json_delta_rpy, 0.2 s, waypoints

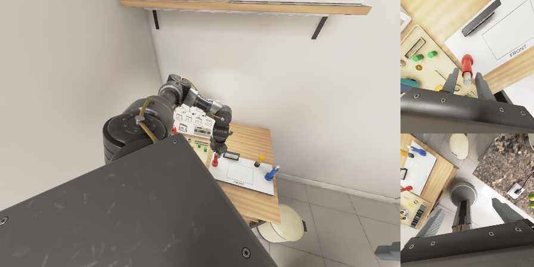R 352 -160 536, 0 0 -100, 0 -100 0, 110. L 412 387 149, 0 0 -100, -15 -99 0, 39. Base. Head 58 49. Camera 93 67 832, 35 56 -75, 85 -53 0

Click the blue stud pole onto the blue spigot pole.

{"right": {"position": {"x": -0.5, "y": -0.6, "z": 0.0}}, "left": {"position": {"x": -0.7, "y": 0.7, "z": 40.8}, "rotation": {"roll": -0.4, "pitch": 0.3, "yaw": 0.0}, "grip": 0.42}, "base": {"forward": -0.1, "left": 0.0, "turn_left": 0.0}, "head": {"pan": -0.1, "tilt": 0.0}}
